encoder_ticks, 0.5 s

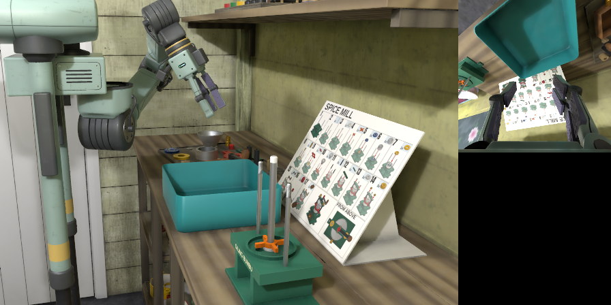R joints -65 102 27 143 -122 -102 -60, 473 -60 267, 46 -18 -87, 47 88 6, 67. Torso joints 597. Base. Camera 194 -1147 448, 28 93 -25, 96 -28 1
1306,3207,2356,3670,660,889,1364,67,597,0,0,2048

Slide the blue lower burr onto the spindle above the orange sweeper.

992,3048,2416,3653,649,924,1788,67,598,0,0,2048
